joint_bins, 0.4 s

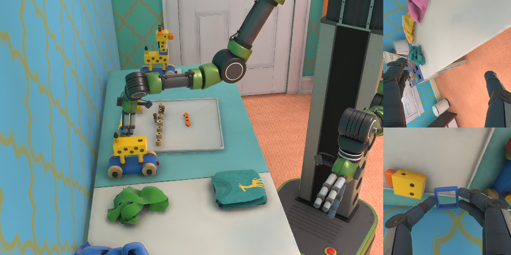R joints 33 25 71 -41 -86 -82, 535 -602 81, 19 -15 -97, 60 80 -1, 35, tips 0 -27 145, 12 26 146, -12 26 146. L joints 0 6 112 0 -109 0, 600 221 178, 75 0 -66, -66 0 -75, 126, tips 0 75 145, 12 -74 147, -12 -74 147. Torso joints 622. Base. Camera 1478 479 1029, -65 -52 -56, -61 79 -4

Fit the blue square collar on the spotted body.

127 125 141 137 101 177 42 128 128 128 128 128 128 128 128 128 128 128 128 128 128 128 255 128 128 128 128 128 128 128 128 128 128 128 128 128
